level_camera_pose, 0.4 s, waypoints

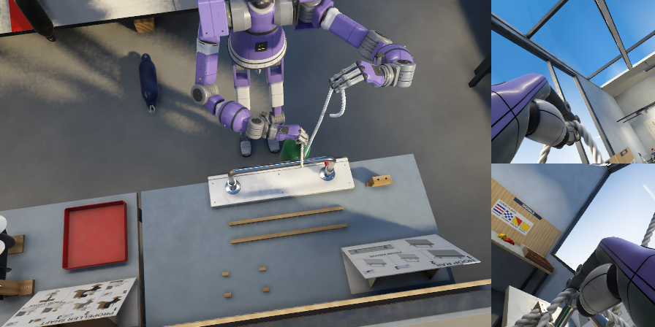R 207 1455 684, 70 70 -12, 69 -71 -12, 0, tips 14 45 122, 22 49 125, 4 42 123, -13 47 122. L 228 944 623, -91 32 -25, 29 94 17, 0, tips 14 -47 124, 22 -50 125, 4 -44 124, -12 -47 122. Base. Camera 1689, -3 93 37, 100 3 0
R552864421570570488569429488000t500500500i500500500m500500500r500500500 L557736406409532475529594517000t500500500i500500500m500500500r500500500 B500500500

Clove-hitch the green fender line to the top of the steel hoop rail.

R552867419571570488569428488000t508539475i496472485m501492495 L556733405408531474527595517000t508459473i495528484m502510493
